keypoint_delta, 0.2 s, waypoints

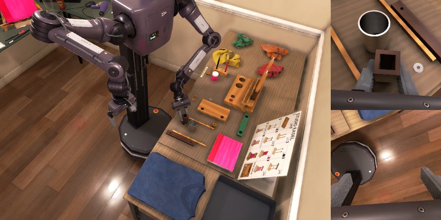R -162 853 610, 0 100 0, -70 0 -72, 110. L 161 1167 826, 28 72 -63, -92 0 -40, 31. Base. Camera 2000, 3 80 61, 100 -3 0

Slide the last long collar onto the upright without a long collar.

R500500500 L500496500529499512471499487
